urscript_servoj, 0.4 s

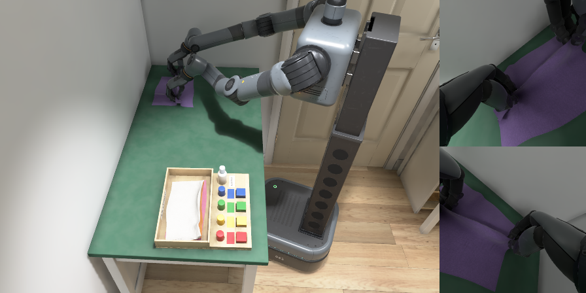R joints 58 26 -60 44 64 -38 5, 761 -165 38, -1 0 -100, 92 38 -1, 0, tips 17 46 121, 25 58 124, 6 57 124, -13 53 121. L joints 52 -2 -55 41 4 -67 84, 685 -18 16, 1 0 -100, -91 -41 -1, 0, tips 17 -42 122, 25 -59 125, 6 -58 124, -13 -56 121. Torso joints 710. Base. Camera -38 1127 1051, 27 -64 -72, -92 -40 0
servoj([1.0093, 0.4613, -1.0482, 0.7686, 1.1212, -0.6571, 0.0865]) # right
rq_move(255) # right
set_thumb([0.017, 0.046, 0.121]) # right
set_index([0.025, 0.058, 0.124]) # right
set_middle([0.006, 0.057, 0.124]) # right
set_ring([-0.013, 0.053, 0.121]) # right
servoj([0.9025, -0.0348, -0.9571, 0.7148, 0.0784, -1.1663, 1.4731]) # left
rq_move(255) # left
set_thumb([0.017, -0.042, 0.122]) # left
set_index([0.025, -0.059, 0.125]) # left
set_middle([0.006, -0.058, 0.124]) # left
set_ring([-0.013, -0.056, 0.121]) # left
set_torso([0.710])
set_base([0.000, 0.000, 0.0000])

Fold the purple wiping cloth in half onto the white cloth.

servoj([1.0119, 0.4572, -1.0477, 0.7595, 1.1263, -0.6563, 0.0801]) # right
set_thumb([0.021, 0.070, 0.107]) # right
set_index([0.023, 0.040, 0.117]) # right
set_middle([0.006, 0.047, 0.119]) # right
servoj([0.9044, -0.0408, -0.9578, 0.7001, 0.0872, -1.1619, 1.4683]) # left
rq_move(254) # left
set_thumb([0.021, -0.070, 0.108]) # left
set_index([0.023, -0.039, 0.116]) # left
set_middle([0.006, -0.049, 0.120]) # left
set_ring([-0.013, -0.052, 0.121]) # left
set_base([0.000, 0.000, -0.0004])
